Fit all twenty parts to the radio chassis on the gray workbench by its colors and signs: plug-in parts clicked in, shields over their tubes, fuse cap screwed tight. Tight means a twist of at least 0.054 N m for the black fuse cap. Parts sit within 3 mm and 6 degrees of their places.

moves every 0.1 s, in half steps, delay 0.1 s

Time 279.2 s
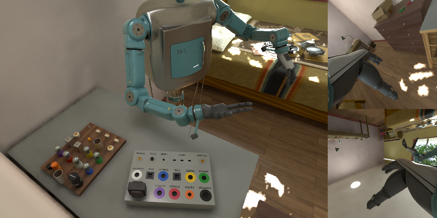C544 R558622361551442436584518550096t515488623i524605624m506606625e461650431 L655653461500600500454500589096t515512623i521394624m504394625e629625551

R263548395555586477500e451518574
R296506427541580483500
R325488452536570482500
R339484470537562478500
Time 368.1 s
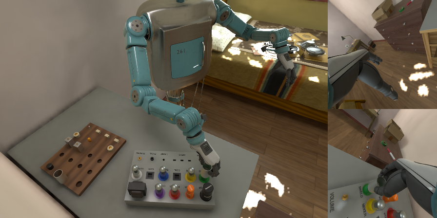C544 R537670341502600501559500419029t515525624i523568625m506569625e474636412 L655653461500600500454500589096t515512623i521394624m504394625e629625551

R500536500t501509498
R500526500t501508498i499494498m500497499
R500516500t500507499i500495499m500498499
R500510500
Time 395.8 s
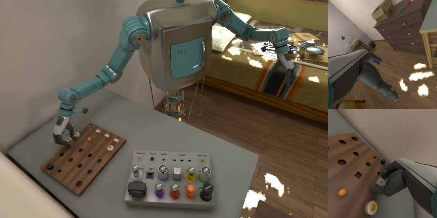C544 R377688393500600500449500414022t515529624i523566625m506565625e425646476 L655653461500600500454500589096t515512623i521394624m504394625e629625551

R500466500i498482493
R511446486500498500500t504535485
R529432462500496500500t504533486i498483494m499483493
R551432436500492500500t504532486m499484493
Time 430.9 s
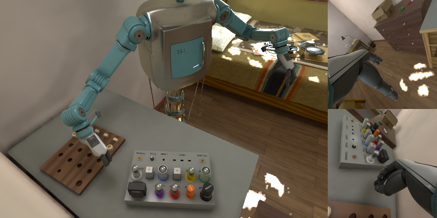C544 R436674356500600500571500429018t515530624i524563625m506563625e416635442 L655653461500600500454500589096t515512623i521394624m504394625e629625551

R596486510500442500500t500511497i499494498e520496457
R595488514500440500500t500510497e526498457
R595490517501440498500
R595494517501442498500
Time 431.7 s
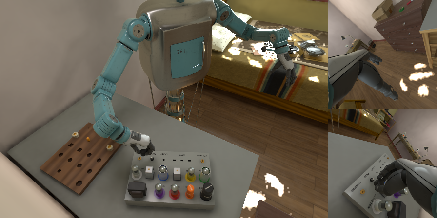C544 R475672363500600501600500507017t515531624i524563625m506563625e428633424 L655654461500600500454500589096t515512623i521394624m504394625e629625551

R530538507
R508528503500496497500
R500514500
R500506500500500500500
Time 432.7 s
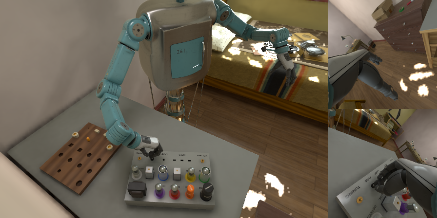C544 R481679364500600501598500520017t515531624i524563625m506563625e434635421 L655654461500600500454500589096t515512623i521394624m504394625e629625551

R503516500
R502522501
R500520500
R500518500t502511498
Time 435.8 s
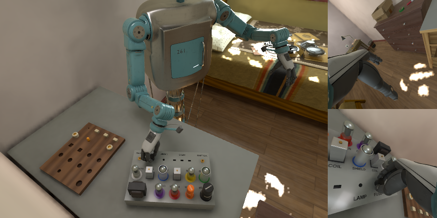C544 R482686365500600500432500427017t515531624i524563625m506563625e461656444 L655653461500600500454500589096t515512623i521394624m504394625e629625551

Rt501504499i499498499m500498499
R500498500t500501500i500499500m500499500
R502496501500496500500t500499500i500501500m500501500
R502496501500494500500t500499500i500501500m500501500
R500498500500488500500t500498500i500502500m500502500
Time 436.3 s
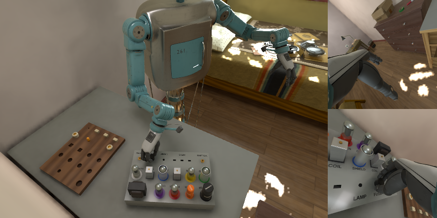C544 R482685365500600500433500426020t515530625i524564626m506564626e461656444 L655654461500600500454500589096t515512623i521394624m504394625e629625551

R500498500500472500500t500497500i500502500m500502500
R500500500500452500500t500496500i500504500m500504500
R499500502500428500500
R497500500500408500500e393476509
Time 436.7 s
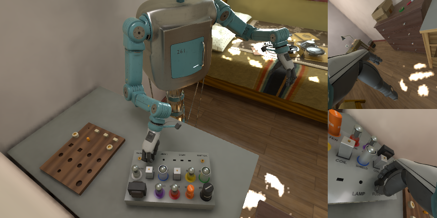C544 R482685365499600500449500414025t515527625i524567626m506567626e455656445 L655654461500600500454500589096t515512623i521394624m504394625e629625551

R497500500500398500500
R499500502501396498500
R500500500501396498500
R498500499501396498500m500499500
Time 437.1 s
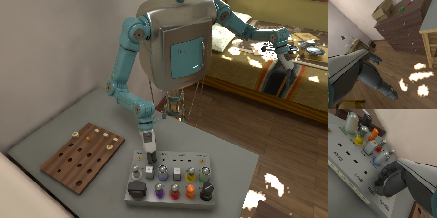C544 R482685365499600500517501401029t515525625i524569626m506570626e433648445 L655653461500600500454500589096t515512623i521394624m504394625e629626551

R498500499501398498500
R497498498501398498500e458430440
R497498498500398500500
R498500496500396500500
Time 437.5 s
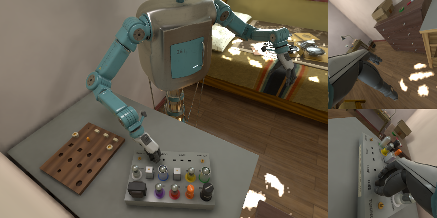C544 R481685365499600501585501447029t515525624i524569626m506569626e418631431 L655653461500600500454500589096t515512623i521394624m504394625e629626551

R498500496501396498500
R500498497501396498500
R501498498501396498500
R501500498500396500500
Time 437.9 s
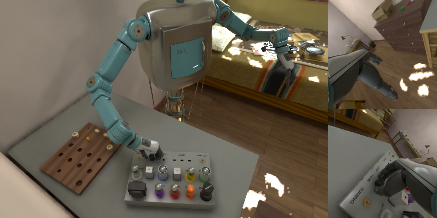C544 R481685365499600500600501509029t515525624i524569626m506569626e425629421 L655653461500600500454500589096t515512623i521394624m504394625e629626551

R501500498500396500500
R501500498499396502500
R501500498499396502500
R501500498499402502500
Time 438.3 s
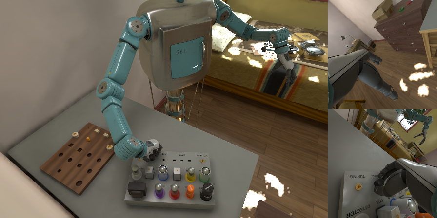C544 R482685364501600500566499575029t515525624i524569626m506569626e443625407 L655653461500600500454500589096t515512623i521394624m504394625e629626551

R501500498500436503500
hold
hold
hold
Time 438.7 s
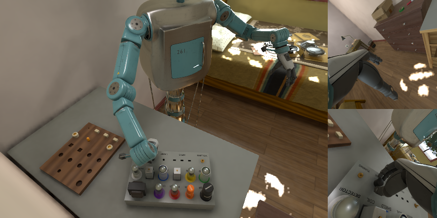C544 R482685364500600501525499597029t515525624i524569626m506569626e454622401 L655654461500600500454500589096t515512623i521394624m504394625e629626551

hold
R500500500
Rt500503500i500496500m500496500
R500500500500504500500t500505500i500494500m500494500
R500500500500510500500t500505500
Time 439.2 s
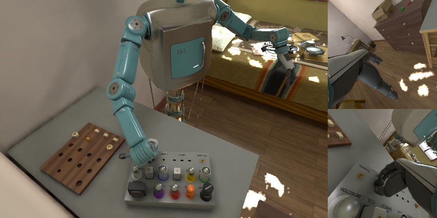C544 R482685364500600501525500597028t515525624i524568626m506568626e454622401 L655654461500600500454500589096t515512623i521394624m504394625e629626551

R500500500500526500500t500505499i499497499m500497499
R498502499498548499500t501511497i499494498m500495497
R497502500498576499500t502516495i498492497m499492496
R499500502500598500500
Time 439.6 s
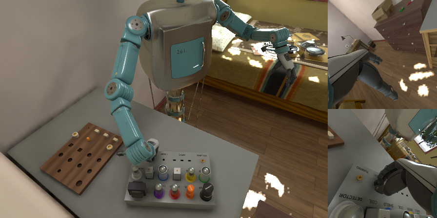C544 R482685364500600500543500590019t515530624i524564625m507563625e450623403 L655654461500600500454500589096t515512623i521394624m504394625e629626551

R499500502501610498500t501516495i499491497
R499500502500614497500t501517494m500492497
R499500502498614499500t501517495
R500500503500612500500t501516495
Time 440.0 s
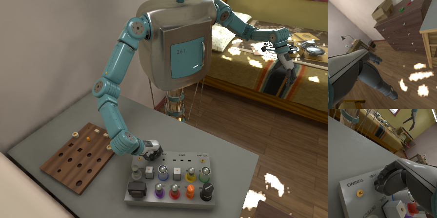C544 R481685364499600500593501536017t515531624i524563625m506563624e432629416 L655653461500600500454500589096t515512623i521394624m504394625e629626551

R500498503501610498500
R502498504500606497500t502514496i498492498m500493498e458516571
R502500504498606499500t502513496i498493498e488538572
R503500502498608499500t502512497m500494498
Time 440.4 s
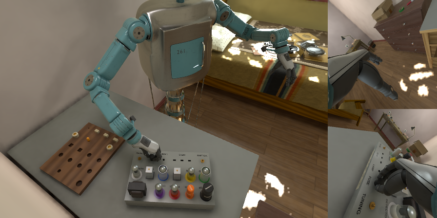C544 R481685365499600501591501458017t514531624i524563625m506563625e419631430 L655653461500600500454500589096t515512623i521394624m504394625e629626551

R503500502498610499500t502511497i499494499e547572564
R503498502498612499500t502510497
R502498501500612500500m500495498
R503500500499614502500t501508498i499495498m500496498
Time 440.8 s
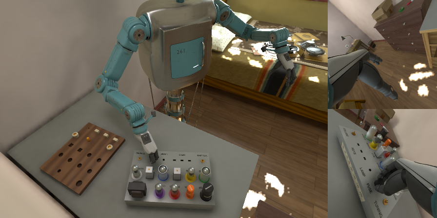C544 R481685365500600501534501406017t514531624i524563626m506563625e427644443 L655654461500600500454500589096t515512623i521394624m504394625e629626551

R503500500499614502500t501507498
R503498500499614502500i499496499m500497499
R503498500502612501500t501509498e620512468
R504498501502610501500t501512497i499494499m500495499
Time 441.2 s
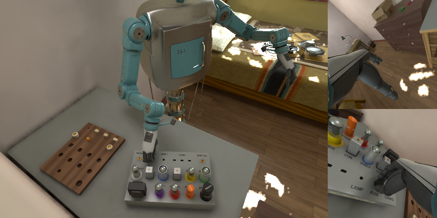C544 R482686365501600500455500411018t515530624i524563625m506563625e453655446 L655653461500600500454500589096t515512623i521394624m504394625e629626551

R504498501500576503500m500495498
R504498501500534503500
Rt500509497i500495498m500496498
Rt500507499m500496499
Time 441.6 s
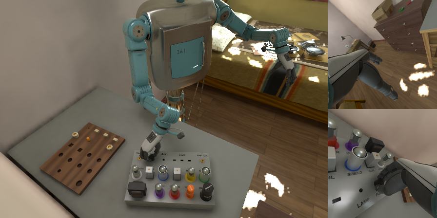C544 R482685365500600500415500447017t515531624i524563626m506563625e469655440 L655654461500600500454500589096t515512623i521394624m504394625e629625551

Rt500506499i500496499m500497499
Rt500507498i499495499m500496499
Rt501506498i499496499
R501498498500498500500t500502499i500498499m500498499
R501498498500496500500t500499500i500500499m500500499
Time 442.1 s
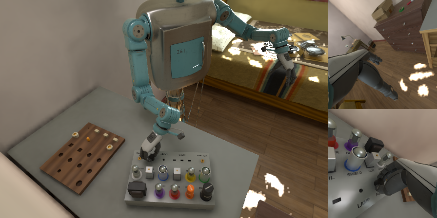C544 R482685365500600500415500447018t514531624i524563626m506564626e469655440 L655653461500600500454500589096t515512623i521394624m504394625e629625551

R500498500500494500500t500499500i500501500m500501500
R500500500500490500500t500498500i500502500m500502500
R500500500500476500500t500498500i500503500m500502500e470502507
R500500500500458500500t500495500i500505500m500505500
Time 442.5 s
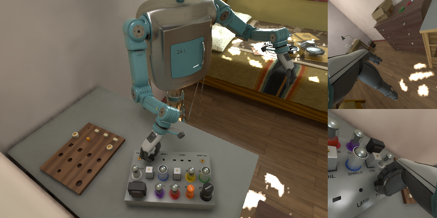C544 R482685365500600500417500444021t514529624i525565625m506565626e468655441 L655653461500600500454500589096t515512623i521394624m504394625e629625551

R499500502500430500500t501496500i500503500
R498502503500404500500i499502500m500502500
R498500503500390500500e374478520
R499500502500388500500
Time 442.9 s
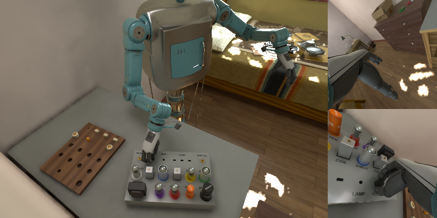C544 R482685365499600500453500412030t515525624i524569625m506570626e453655445 L655654461500600500454500589096t515512623i521394624m504394625e629625551

R500500500500388500500
R498500499501388498500
R497500500501388498500
R497500500501388498500
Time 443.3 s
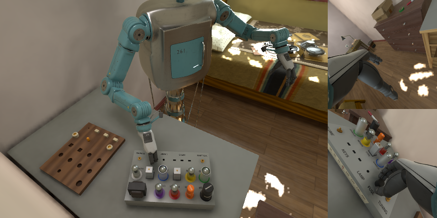C544 R482686365499600500541501409030t515524624i524569625m506569626e423640440 L655654461500600500454500589096t515512623i521394624m504394625e629625551

R497498498501392498500
R496498495501396498500
R495500494501396498500
R496500495501392498500
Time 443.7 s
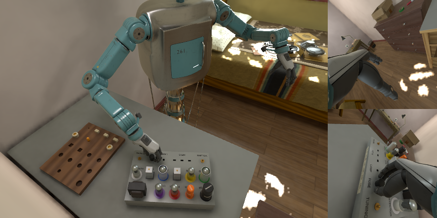C544 R482686365498600500590502456030t515524624i524569625m506569626e417628430 L655653461500600500454500589096t515512623i521394624m504394625e629625551

R500498497500388497500
R502498497500386497500
R502498497500386500500
R503498500499388502500
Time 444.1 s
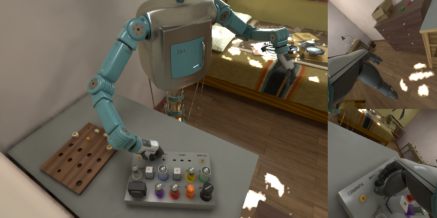C544 R481686364500600500594500533030t515524624i524569625m506569626e430627416 L655653461500600500454500589096t515512623i521394624m504394625e629625551

R501500498499388502500
R501500498500388503500
R501498498500414503500
R500500500500458503500
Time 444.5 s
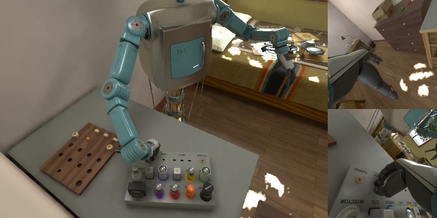C544 R482685364501600500541499591030t515524624i524569625m506569626e450622403 L655653461500600500454500589096t515512623i521394624m504394625e629625551

R497502500
hold
hold
hold
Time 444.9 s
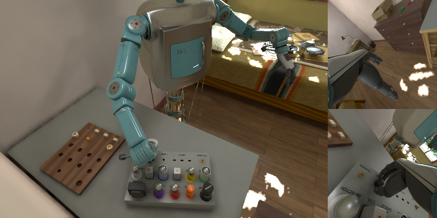C544 R481685364500600501523499597030t515524624i524569625m506569626e454621401 L655653461500600500454500589096t515512623i521394624m504394625e629625551

Rt500501500m500499499
R500500500500504500500t500505500i500496500m500494500
R500500500500510500500m500495500
R500500500500526500500t500504500i500496500m500495500
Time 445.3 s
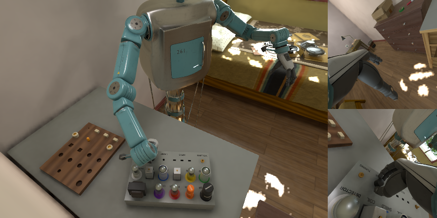C544 R482685364500600501524499597027t515526624i524568625m506568625e454621401 L655653461500600500454500589096t515512623i521394624m504394625e629625551

R500500500500548500500i500499500
R497502500499576502500t501513496i499494498m500493497
R497502500498600499500t503524491i498488496m499489495e411522548
R498500503498610499500t503527489i498487495m499487494
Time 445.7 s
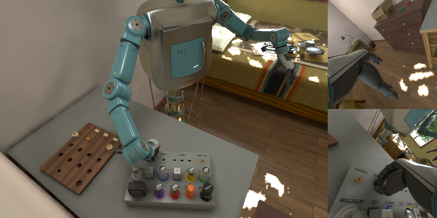C544 R482685364499600500555500584019t515530624i524565625m506563625e447624405 L655654461500600500454500589096t515512623i521394624m504394625e629625551

R498500503501612498500t503524491i499488496m499488495
R500500503501612498500
R500498503498612499500t503522492
R499500504498606499500t503521492i498490497m500490495
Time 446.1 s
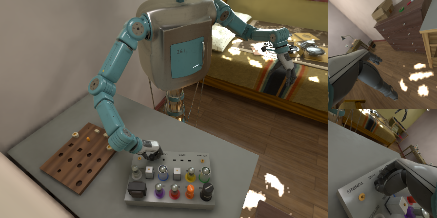C544 R481686364499600501598501518016t515532623i524563624m506562624e427627418 L655654461500600500454500589096t515512623i521394624m504394625e629625551

R499500504500600497500t502518494i498492498m500491497e448498558
R502500504501598498500t502516495m500492497
R504500505500598500500t502515495e494532551
R505500504498600499500t502514496i499492498
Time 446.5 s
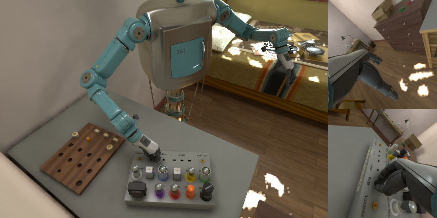C544 R481686365499600501585501447016t515532623i524564625m506563625e416627430 L655654461500600500454500589096t515512623i521394624m504394625e629625551

R503498502498606499500t502513496i499493498m500492497
R503498502498612499500m500493497
R503498500499614502500t502512496i499494498
R503498500499614502500
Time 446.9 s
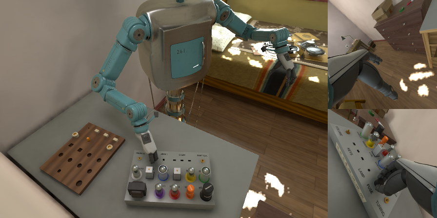C544 R481686365500600501525501403017t514532624i524564625m506563625e425642441 L655653461500600500454500589096t515512623i521394624m504394625e629625551

R503498500499614502500t502513496i499493498
R503498500499614502500t502515496m500493497
R504498498502614501500t502516495i499492498m500492497
R504498498502592501500t502517495e601504466
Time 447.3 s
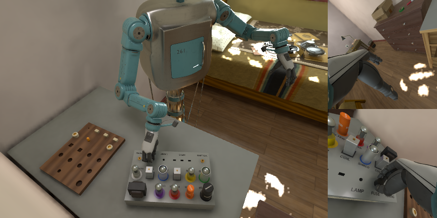C544 R482686365501600500446500416017t515531624i524563625m506562625e450654442 L655653461500600500454500589096t515512623i521394624m504394625e629625551

R503498500500548503500
Rt502516495
Rt502515496
R503498500500500500500t502513496i498493498m500493498
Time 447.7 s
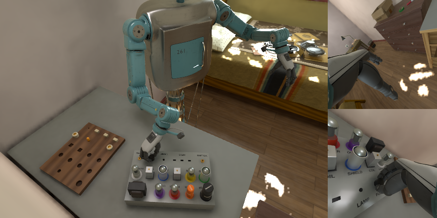C544 R482686365500600500416500445016t515531624i524563625m506562625e463654438 L655654461500600500454500589096t515512623i521394624m504394625e629626551

Rt502511497i499495498m500495498
R503498500500498500500t501504499i500498499m500498499
R501498498500496500500t500499500i501500500m500500499
R501498498500494500500i500501500m500501500
R500498500500490500500t500498500i500502500m500501500
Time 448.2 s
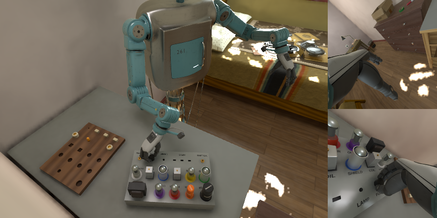C544 R482686365500600500417500444019t514530624i524564625m506564625e463654438 L655653461500600500454500589096t515512623i521394624m504394625e629626551

R502500501500474500500t500498500i500503500m500502500
R500500500500454500500t500496500i500503500m500503499
R499500502500428500500t500497500
R499500502500404500500e390482522
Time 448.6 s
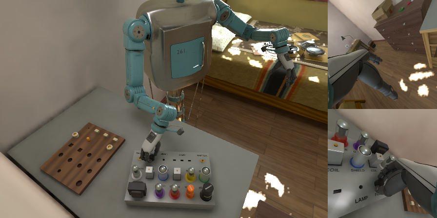C544 R482685365500600500429500430024t514528624i524567625m506566625e458654440 L655654461500600500454500589096t515512623i521394624m504394625e629626551

R499500502500390500500m500501500
R499502502500386500500t501499500i500501500m500501501
R499502502500388500500
R497500500501388498500
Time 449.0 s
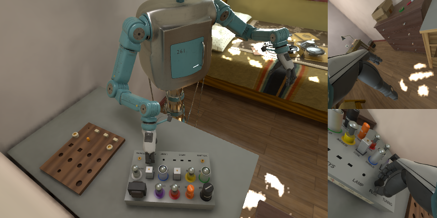C544 R482686365499600500496500400027t514526624i524568625m506568625e434648443 L655653461500600500454500589096t515512623i521394624m504394625e629625551

R497500500501390498500
R497500500501396498500
R497500498501402498500
R495498494501406498500
